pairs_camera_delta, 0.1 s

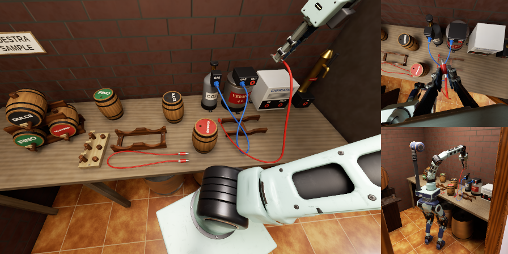R 303 -238 481, -16 32 93, 88 -39 28, 16. Base. Head -26 52. Camera 700, 0 -62 -78

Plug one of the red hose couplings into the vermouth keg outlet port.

position x=+44 y=+20 z=+38 rotation rx=-0.5 ry=+1.9 rz=+2.3 grip=-16 | base forward=+0 left=+0 turn_left=+0.0 | head pan=+0.1 tilt=+0.0
